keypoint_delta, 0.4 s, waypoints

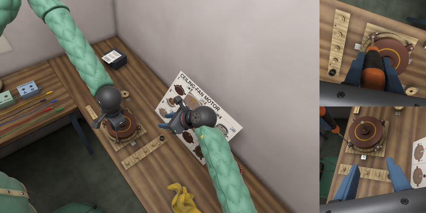R 93 699 406, -55 76 36, 53 -1 85, 46. L -122 766 405, 0 100 0, -68 0 73, 29. Base. Camera 1801, 9 82 56, 99 -10 0

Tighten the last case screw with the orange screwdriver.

R500500501499500499499500499 L501500501495501460506501536 B500500500
